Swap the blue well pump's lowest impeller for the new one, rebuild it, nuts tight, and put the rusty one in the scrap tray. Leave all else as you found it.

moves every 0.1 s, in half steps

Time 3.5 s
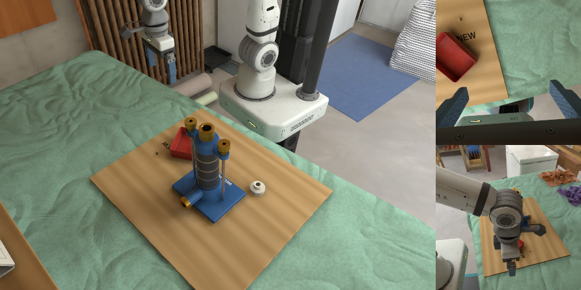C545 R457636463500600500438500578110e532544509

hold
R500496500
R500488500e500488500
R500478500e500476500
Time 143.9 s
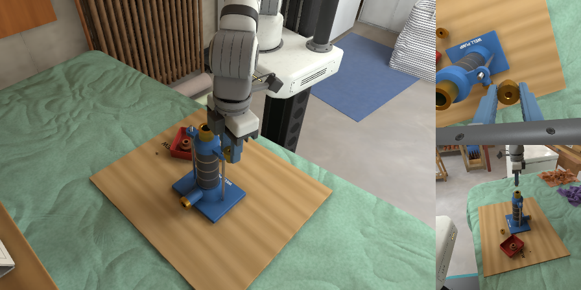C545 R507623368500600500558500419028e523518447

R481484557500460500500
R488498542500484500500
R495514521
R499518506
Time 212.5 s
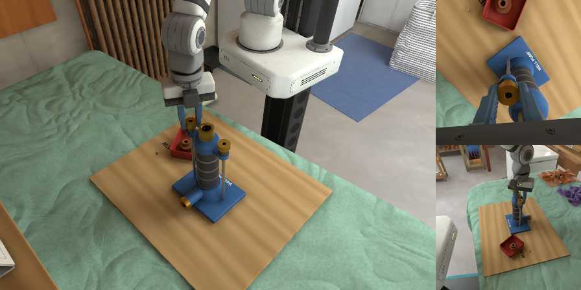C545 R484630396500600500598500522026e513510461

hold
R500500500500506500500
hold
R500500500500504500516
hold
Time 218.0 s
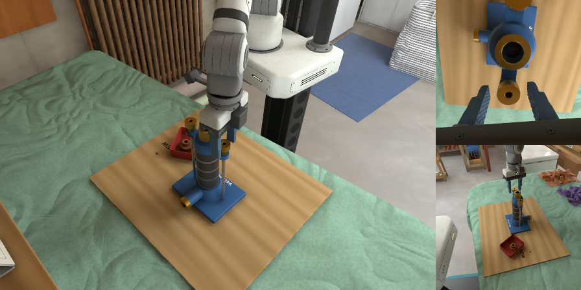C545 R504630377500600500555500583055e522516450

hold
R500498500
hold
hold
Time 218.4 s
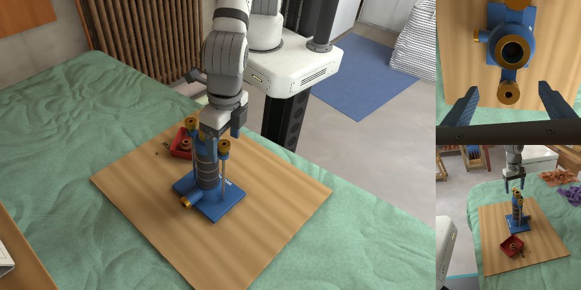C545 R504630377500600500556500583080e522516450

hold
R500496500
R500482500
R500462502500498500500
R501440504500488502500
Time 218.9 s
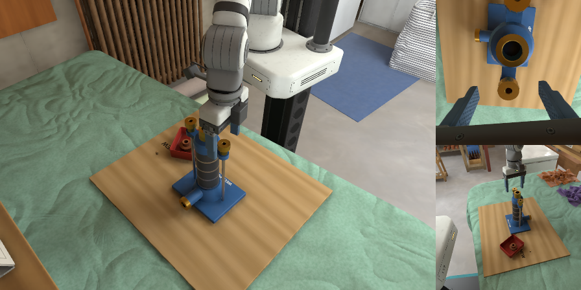C545 R504626377500600500555500583080e522514452

R499426510503472504500
R500426526503446510500
R500432544504424514500
R501446566502412516500
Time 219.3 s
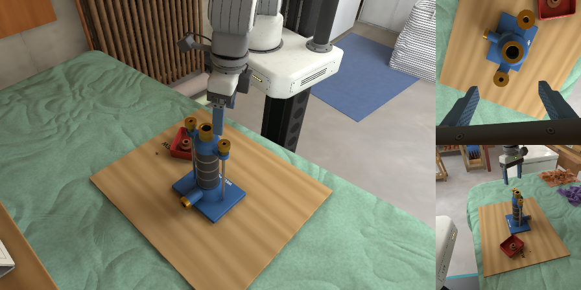C545 R504610382494600501520501598080e526507462

R503462582500408516500
R504478588498406516500
R504492588496406515500
R506506588494406513500
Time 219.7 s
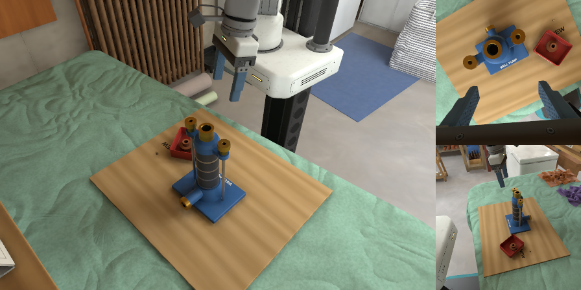C545 R505605400484598490452501588080e531498484

R506516586490406513500
R509520580489414510500
R510518573491426507500
R506514560495452505500
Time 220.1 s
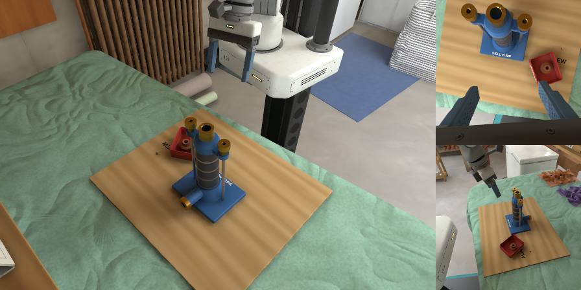C545 R506608418488596473409501541080e534494504

R504508548498480502500
R503504526500494500500
R501500508
hold
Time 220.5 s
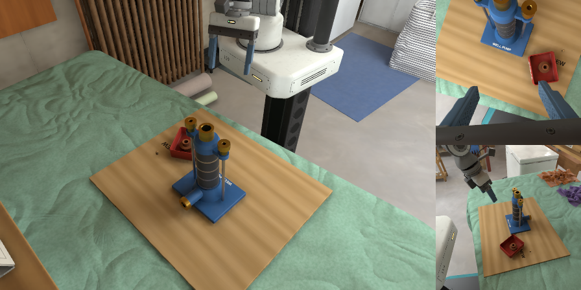C545 R507609425490595470405500532080e536494510

hold
hold
hold
hold
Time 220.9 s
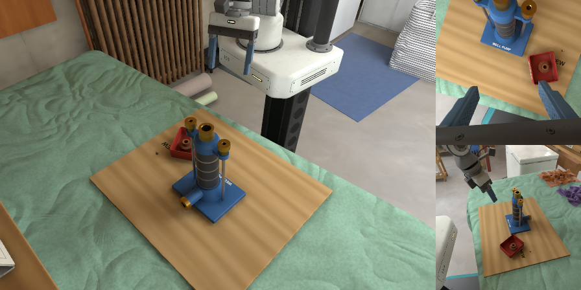C545 R507609425490595471405500532080e536494510

hold
hold
hold
hold
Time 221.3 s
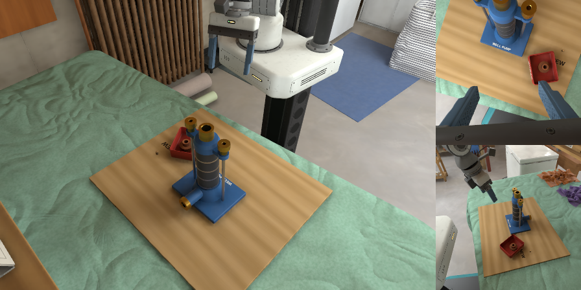C545 R507609425490595471405500532080e536494510

done
